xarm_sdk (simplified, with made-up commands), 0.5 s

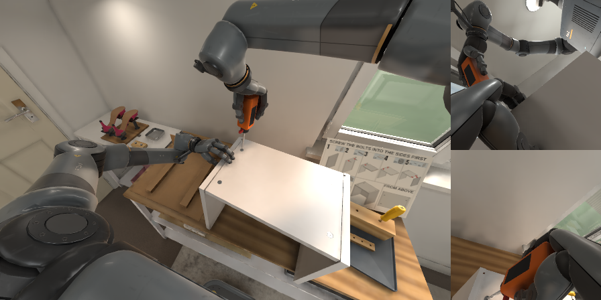R 545 127 1260, 4 -4 -100, 91 -42 5, 36, tips 12 18 122, 25 69 125, 6 72 126, -14 61 121. L 479 174 1078, -12 -88 -46, 9 45 -89, 67, tips 16 -5 124, 27 -89 125, 6 -88 125, -13 -40 67. Base. Head 22 45. Camera 120 30 1532, 66 26 -70, 37 -93 0
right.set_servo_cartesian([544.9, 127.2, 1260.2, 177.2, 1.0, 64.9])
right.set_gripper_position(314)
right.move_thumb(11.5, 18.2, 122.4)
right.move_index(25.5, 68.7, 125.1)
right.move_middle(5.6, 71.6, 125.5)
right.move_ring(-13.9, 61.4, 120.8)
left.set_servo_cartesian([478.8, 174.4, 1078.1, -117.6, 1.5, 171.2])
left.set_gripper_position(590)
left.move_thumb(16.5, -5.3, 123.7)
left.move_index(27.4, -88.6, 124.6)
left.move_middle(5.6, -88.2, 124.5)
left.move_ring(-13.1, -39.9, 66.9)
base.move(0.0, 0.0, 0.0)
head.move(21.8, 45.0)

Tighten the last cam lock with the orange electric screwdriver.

right.set_servo_cartesian([549.1, 127.8, 1251.1, 177.4, 1.2, 65.0])
right.set_gripper_position(178)
right.move_thumb(18.4, 51.3, 112.9)
right.move_index(23.5, 47.1, 117.1)
right.move_middle(5.6, 57.0, 120.6)
right.move_ring(-13.4, 61.4, 120.8)
left.set_servo_cartesian([478.7, 170.9, 1059.9, -116.9, 0.4, 171.1])
left.set_gripper_position(460)
left.move_thumb(20.5, -31.3, 121.7)
left.move_index(24.4, -53.7, 118.5)
left.move_middle(5.6, -55.8, 115.3)
left.move_ring(-13.0, -40.0, 66.9)
head.move(21.7, 45.0)
